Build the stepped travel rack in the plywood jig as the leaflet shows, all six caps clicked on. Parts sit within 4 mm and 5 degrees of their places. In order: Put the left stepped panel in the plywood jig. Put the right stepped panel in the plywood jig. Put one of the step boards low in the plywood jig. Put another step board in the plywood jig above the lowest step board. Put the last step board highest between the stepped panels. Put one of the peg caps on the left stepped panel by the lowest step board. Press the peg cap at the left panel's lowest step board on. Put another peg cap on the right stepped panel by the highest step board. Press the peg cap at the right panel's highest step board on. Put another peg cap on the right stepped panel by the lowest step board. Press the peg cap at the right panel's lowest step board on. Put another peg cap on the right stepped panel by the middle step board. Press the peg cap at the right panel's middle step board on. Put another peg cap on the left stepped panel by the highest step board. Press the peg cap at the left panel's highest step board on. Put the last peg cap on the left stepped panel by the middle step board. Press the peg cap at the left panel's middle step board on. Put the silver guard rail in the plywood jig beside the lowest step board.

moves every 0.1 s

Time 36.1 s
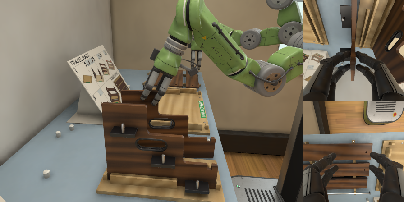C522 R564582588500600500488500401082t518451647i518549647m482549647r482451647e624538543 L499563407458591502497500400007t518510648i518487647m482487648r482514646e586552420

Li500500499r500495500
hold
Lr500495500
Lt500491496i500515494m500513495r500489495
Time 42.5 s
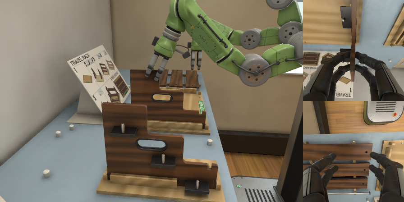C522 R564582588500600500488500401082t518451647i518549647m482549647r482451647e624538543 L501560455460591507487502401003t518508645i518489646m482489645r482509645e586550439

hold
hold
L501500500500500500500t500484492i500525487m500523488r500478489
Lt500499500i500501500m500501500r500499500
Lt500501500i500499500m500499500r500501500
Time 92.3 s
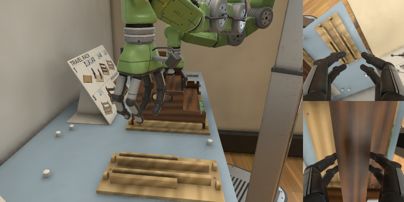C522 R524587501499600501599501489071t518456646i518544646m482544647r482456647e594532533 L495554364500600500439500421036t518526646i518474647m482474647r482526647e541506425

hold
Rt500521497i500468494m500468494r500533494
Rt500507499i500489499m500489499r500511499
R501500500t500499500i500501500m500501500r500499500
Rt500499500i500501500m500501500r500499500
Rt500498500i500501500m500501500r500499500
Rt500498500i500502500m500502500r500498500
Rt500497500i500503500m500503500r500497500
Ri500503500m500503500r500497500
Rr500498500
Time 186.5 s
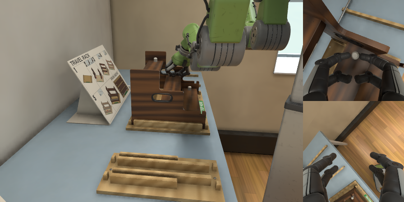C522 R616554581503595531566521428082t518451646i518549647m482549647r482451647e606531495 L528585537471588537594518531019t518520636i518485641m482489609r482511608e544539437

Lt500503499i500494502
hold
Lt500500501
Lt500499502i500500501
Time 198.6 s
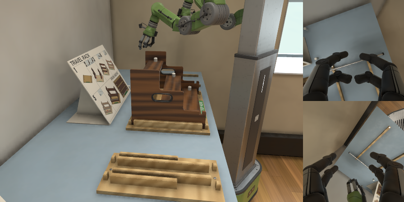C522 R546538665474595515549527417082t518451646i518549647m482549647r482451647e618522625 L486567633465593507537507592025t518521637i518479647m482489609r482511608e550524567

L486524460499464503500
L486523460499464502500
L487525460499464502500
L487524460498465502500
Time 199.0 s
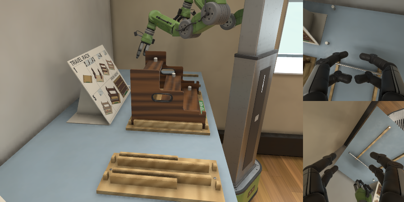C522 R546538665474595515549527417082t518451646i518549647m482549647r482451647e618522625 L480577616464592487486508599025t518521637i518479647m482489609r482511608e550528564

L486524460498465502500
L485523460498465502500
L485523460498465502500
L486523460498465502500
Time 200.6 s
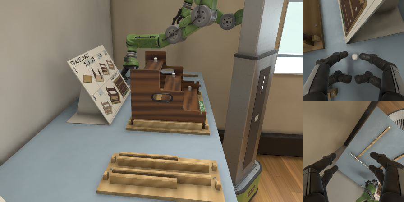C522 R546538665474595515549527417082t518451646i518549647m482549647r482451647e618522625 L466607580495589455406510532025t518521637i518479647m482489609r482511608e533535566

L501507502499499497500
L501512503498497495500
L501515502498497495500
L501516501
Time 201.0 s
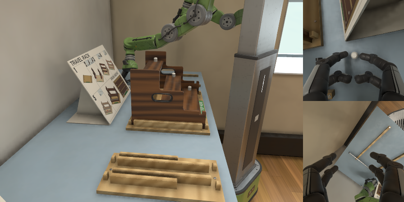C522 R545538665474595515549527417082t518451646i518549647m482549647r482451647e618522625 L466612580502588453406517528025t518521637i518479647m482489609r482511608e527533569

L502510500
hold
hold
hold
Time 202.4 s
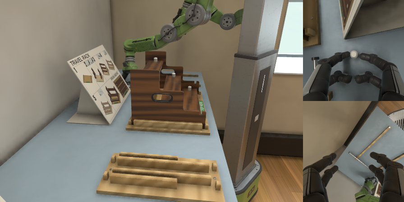C522 R546538665474595515549527417082t518451646i518549647m482549647r482451647e618522625 L466614581502588453406517528019t518521637i518486645m482489609r482511608e527534570

Li500508497
Li500508497
Li500507497
Lt500499499i500507497
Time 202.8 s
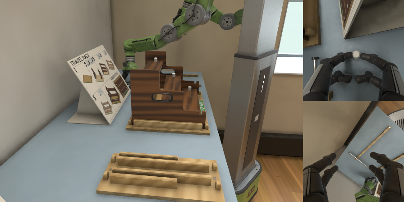C522 R546538665474595515549527417082t518451646i518549647m482549647r482451647e618522625 L466614581502588453406517528014t518522637i518492643m482489609r482511608e527534570

Lt500500499i500507497
hold
Lt500498499i500506497
Lt500497498
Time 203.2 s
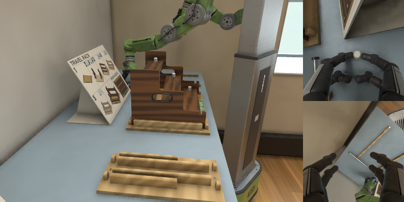C522 R546538665474595515549527417082t518451646i518549647m482549647r482451647e618522625 L466614581502588453406517528013t518523637i518494642m482489609r482511608e527534570

hold
hold
hold
L502499499
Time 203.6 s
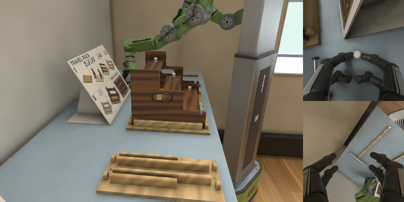C522 R546538665474595515550527417082t518451646i518549647m482549647r482451647e618522625 L466614581502588453406517528013t518523636i518494642m482489609r482511608e527534570

hold
hold
hold
L501484499
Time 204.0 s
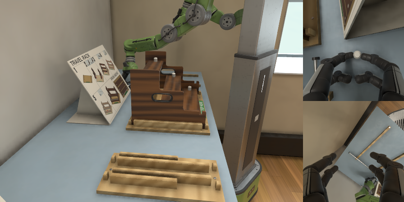C522 R546538665474595515549527417082t518451646i518549647m482549647r482451647e618522625 L467614581502588453406517528013t518523636i518494642m482489609r482511608e527534570

L502468498
L504457493499499499500
L505453488499498497500
L506449484499498496500
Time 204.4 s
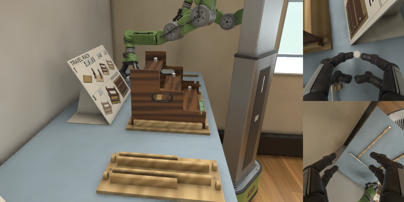C522 R546538665474595515550527417082t518451646i518549647m482549647r482451647e618522625 L468598578503588453406518528013t518523636i518494642m482489609r482511608e530530567

L507448481498497496500
L507449476498497495500
L507452471498497495500
L506458463499498494500
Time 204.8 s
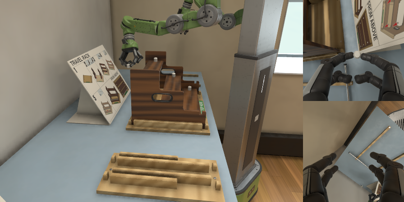C522 R546538665474595515550527417082t518451646i518549647m482549647r482451647e618522625 L470577569509588453406523525013t518523636i518494642m482489609r482511608e533520562

L505464456500498494500
L503473449501498494500
L502480445501498494500
Re499499500 L501487443501499495500e501498482
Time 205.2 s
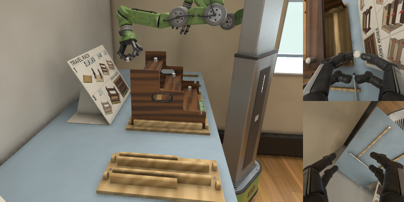C522 R546538665474595515550527417082t518451646i518549647m482549647r482451647e618522625 L472565549517588455407529523013t518523636i518494642m482489609r482511608e535512554

L501491442501500495500
L503494442502500496500
L505493442502499497500
L510493443
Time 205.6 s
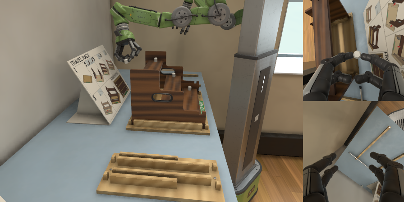C522 R545538665474595515550527417082t518451646i518549647m482549647r482451647e618522625 L473562522522589459409534524013t518523636i518494642m482489609r482511608e537512545

L513491444
L516490445499500502500
L519489447499500503500
L523488448498499505500
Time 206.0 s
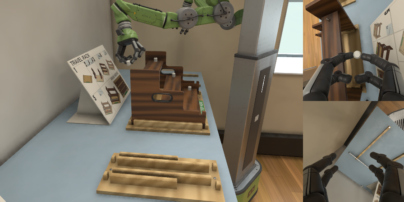C522 R546538665474595515550527417082t518451646i518549647m482549647r482451647e618522625 L479559502520589459408532524013t518523636i518494642m482489609r482511608e541514541

L526487450497499506500
L529487451497499506500
L530486452496499506500
L528487455496499506500
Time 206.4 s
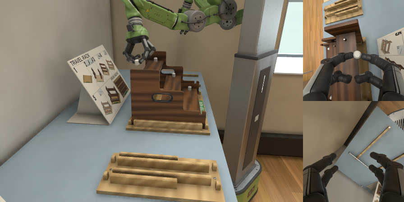C522 R546538665474595515550527417082t518451646i518549647m482549647r482451647e617522625 L490554481513589457405524521013t518523636i518494642m482489609r482511608e550517539

L526490460497500506500
L520501469498500505500
L514512479498500503500
L508520489
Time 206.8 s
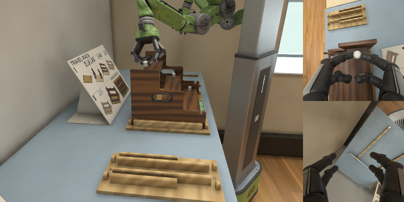C522 R546538665474595515549527417082t518451646i518549647m482549647r482451647e617522625 L498554468506589454404518521013t518523636i518494642m482489609r482511608e554521539

L504523496
L501515500
hold
hold
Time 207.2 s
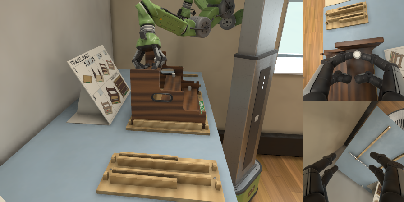C522 R545538665474595515550527417082t518451646i518549647m482549647r482451647e617522625 L498560467507588454404518520013t518523636i518494642m482489609r482511608e555524539

hold
L502502502
L503505504500499501500
Re500499500 L503506503e503509502
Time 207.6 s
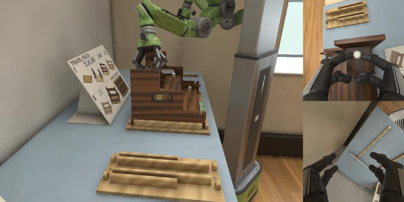C522 R546538665474595515549527417082t518451646i518549647m482549647r482451647e618522625 L499562468506588453403517520013t518523636i518494642m482489609r482511608e556524540

L501505501
L501507500
L501508500
L501506500
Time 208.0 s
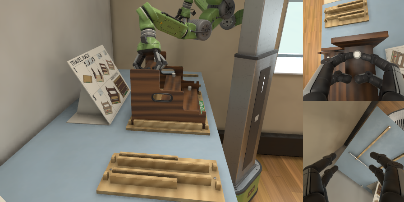C522 R546538665474595515549527417082t518451646i518549647m482549647r482451647e618522625 L499565468506588453403517520013t518523636i518494642m482489609r482511608e557527540

hold
hold
hold
Lt500496501i500496500
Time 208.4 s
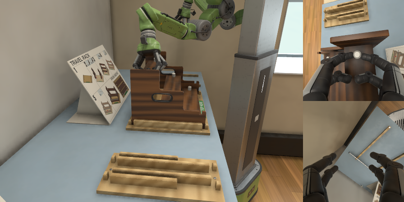C522 R546538665474595515549527417082t518451646i518549647m482549647r482451647e618522625 L499565468506588453403517520013t518523636i518494642m482489609r482511608e557527540

Lt500494501
Lt500492500
Lt500492499i500497499
Lt500493498i500496499
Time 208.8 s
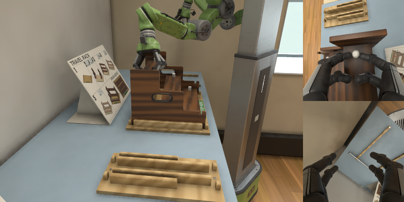C522 R545538665474595515549527417082t518451646i518549647m482549647r482451647e618522625 L498565468506588453403517520015t519519638i518488642m482489609r482511608e557527540

Lt500496498
Lt500500499i500495501
L504500499t499504499i500493502
Lt499505499i500493502
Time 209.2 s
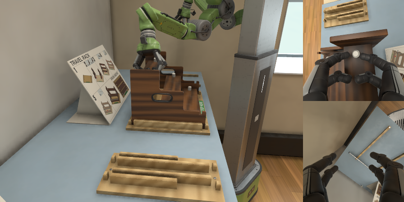C522 R546538665474595515550527417082t518451646i518549647m482549647r482451647e618522625 L499565468506588453403517520023t518522637i518483643m482489609r482511608e557527540

Lt500505499i500494502
Li500496501
Lt501499500
Lt500496500i500499501e501494501
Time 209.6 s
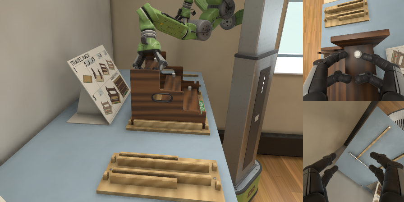C522 R546538665474595515550527417082t518451646i518549647m482549647r482451647e618522625 L499565468506588453403517520030t518524636i518478644m482489609r482511608e557527540

L500493500i500501501
L500483500501500500500t500495500
L498482500505500499500t500495499i500501501
L495486500511501498500t500499500i500500501
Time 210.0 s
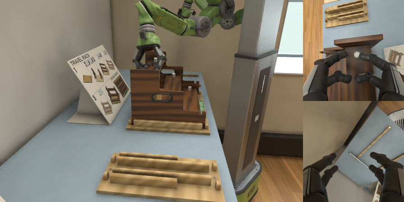C522 R546538665474595515550527417082t518451646i518549647m482549647r482451647e618522625 L498560468507590458404517521024t518519636i518478645m482489609r482511608e555523539

L492491501516501497500i500500501
L491493500518500497500t500502501i500500501
L490495500518500497500
L491495500517501497500t500501501
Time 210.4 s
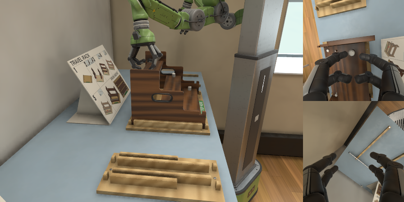C522 R545538665474595515550527417082t518451646i518549647m482549647r482451647e618522625 L494558469511598482405516526026t518520637i518478646m482489609r482511608e546515530

L493497501515501498500
L496499501512500498500
L498500501507500499500
hold
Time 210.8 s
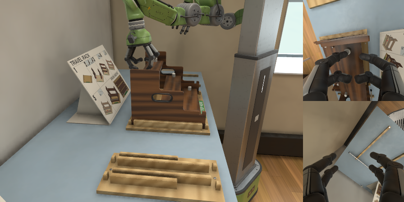C522 R545538664474595515550527417082t518451646i518549647m482549647r482451647e618522625 L492557470514599496405514528026t518521637i518478646m482489609r482511608e540510523

hold
hold
L501502500
L501505500
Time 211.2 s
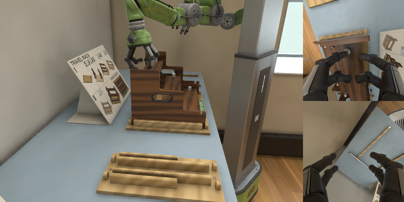C522 R546538665474595515549527417082t518451646i518549647m482549647r482451647e618522625 L492558470513599496405514528026t518521637i518478646m482489609r482511608e540510523

L501506500
L501506500
L501507501i500501501
L501509501i500500501
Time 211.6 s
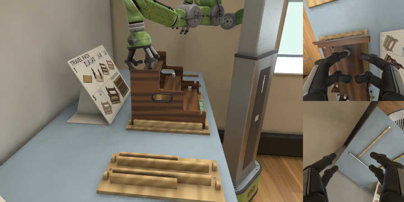C522 R546538665474595515549527417082t518451646i518549647m482549647r482451647e618522625 L492559470513599495405514528026t518521637i518478645m482489609r482511608e540511523

hold
hold
Li500500501
hold
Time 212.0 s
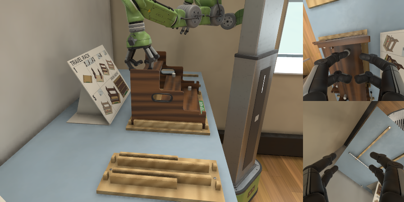C522 R546538665474595515549527417082t518451646i518549647m482549647r482451647e618522625 L492560470514599494405515528027t518521637i518478645m482489609r482511608e540511523

hold
L501492500
L500478503502501501500
L494473514499506502500
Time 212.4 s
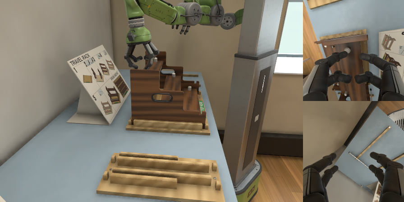C522 R545538664474595515550527417082t518451646i518549647m482549647r482451647e618522625 L491554471513599495405514529026t518521637i518478646m482489609r482511608e540509524

L488480530497511503500
L484491542496515504500
L482498547496517504500
L480503548495518504500
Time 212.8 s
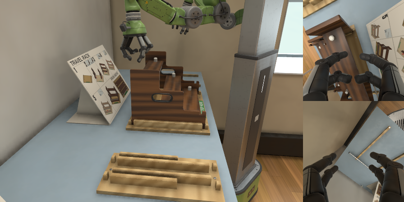C522 R546538665474595515549527417082t518451646i518549647m482549647r482451647e618522625 L483551488505599486414512549026t518521637i518478646m482489609r482511608e543513532

L480504547495518504500
L480505547496518504500
L480505549496518505500
L481505551496517505500
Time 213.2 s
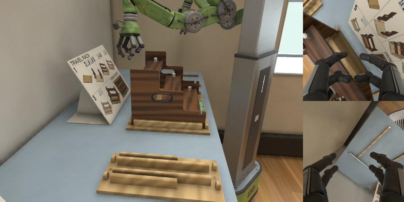C522 R545538665474595515550527417082t518451646i518549647m482549647r482451647e618522625 L473553508495597478428512569026t518521637i518478646m482489609r482511608e546518540

L483506552496517504500
L484507553496516504500
L486509553497514504500
L487510553497513503500
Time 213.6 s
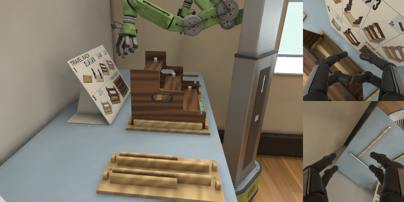C522 R546538665474595515550527417082t518451646i518549647m482549647r482451647e618522625 L466557530485595474445513582026t518521637i518478646m482489609r482511608e548522545

L488511553497513502500
L490511553498511502500
L491512554498510502500
L492513554499509502500
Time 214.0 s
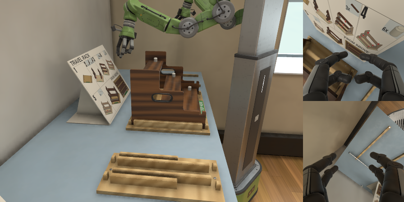C522 R546538665474595515549527417082t518451646i518549647m482549647r482451647e618522625 L461562553479594473458517589026t518521637i518478646m482489608r482511608e546525550

L494514554499508502500
L494514553499508501500
L494514553499508501500
L493515553499507501500
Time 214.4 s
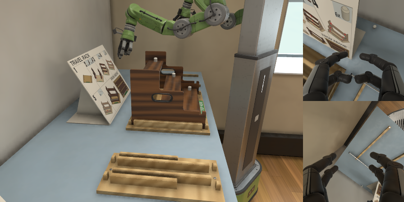C522 R546538665474595515549527417082t518451646i518549647m482549647r482451647e618522625 L458568576474593473468519593026t518521637i518478646m482489609r482511608e541527557

L492517553500507502500
L488520550500508502500
L484523544500508503500
L476528531501507505500
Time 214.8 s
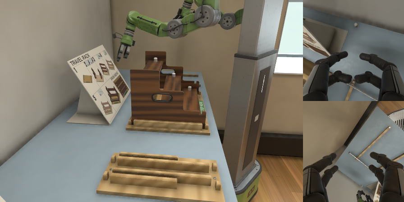C522 R546538665474595515549527417082t518451646i518549647m482549647r482451647e618522625 L451577596469591474478520595026t518521637i518478646m482489608r482511608e534528567

L468532513503506506500
L464532491504504507500
L465529473504502507500
L468525466504500507500
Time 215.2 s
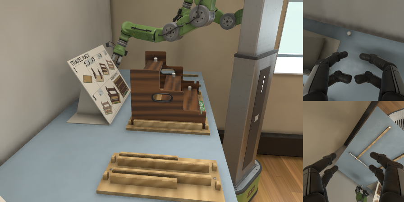C522 R546538665474595515550527417082t518451646i518549647m482549647r482451647e618522624 L437591592461589478481515597026t518521637i518478646m482489609r482511608e529532567

L470522468504500506500
L473520475503500504500
L477518482502500503500
L478517488
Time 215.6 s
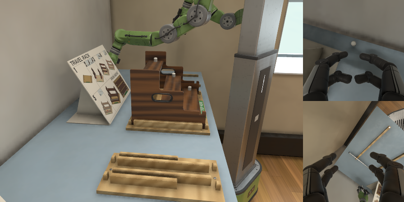C522 R546538665474595515549527417082t518451646i518549647m482549647r482451647e618522625 L426599583456588482480511597026t518521637i518478646m482489609r482511608e524534564

L478518490
L478516491
L481515492
L488508494
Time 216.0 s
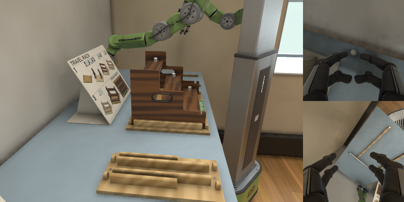C522 R545538665474595515549527417082t518451646i518549647m482549647r482451647e618522624 L417607581456588482480511597026t518521637i518478646m482489608r482511608e515531565

hold
hold
hold
hold
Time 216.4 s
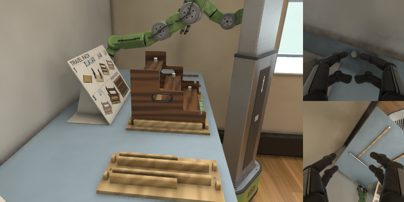C522 R546538665474595515549527417082t518451646i518549647m482549647r482451647e618522624 L417606580456588482480510597026t518521637i518478646m482489609r482511608e514530565

hold
L500508498497498500500
L498515497495497500500
L499517498496498500500
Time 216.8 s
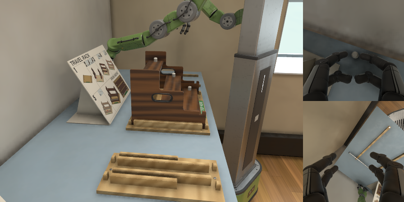C522 R546538665474595515549527417082t518451646i518549647m482549647r482451647e618522625 L416611579456587477478515596026t518521637i518478646m482489609r482511608e511529567

L500514499
L502509499
hold
hold
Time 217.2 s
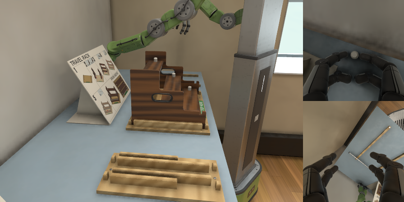C522 R545538665474595515549527417082t518451646i518549647m482549647r482451647e618522624 L416614579457587476477515596026t518521637i518478646m482489609r482511608e508527568

hold
Li500503501
Li500508498
hold
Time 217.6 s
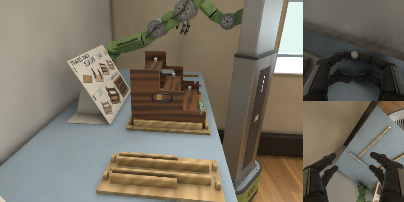C522 R545538665474595515550527417082t518451646i518549647m482549647r482451647e618522624 L416614579457587476477515596022t518521637i518483646m482489609r482511608e508527568

Li500508497
Li500508497
Li500508497
Li500508497
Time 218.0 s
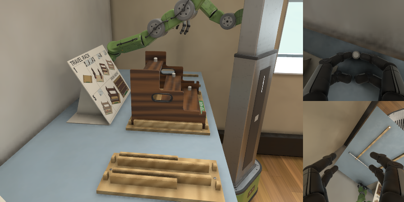C522 R546538665474595515549527417082t518451646i518549647m482549647r482451647e618522624 L416614579457587476477515596015t518521637i518490643m482489609r482511608e508527568

Lt500500499i500507497
Li500507497
Lt500500499i500507497
Lt501499499
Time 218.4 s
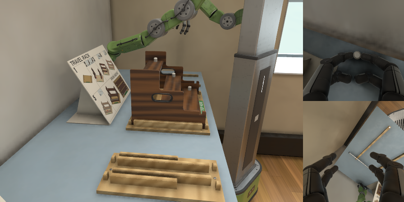C522 R545538665474595515550527417082t518451646i518549647m482549647r482451647e618522624 L416614579457587476477515596014t518523637i518493642m482489609r482511608e508527568

Lt501497498i500506497
L502497500t501495498
L502487500
L504476502
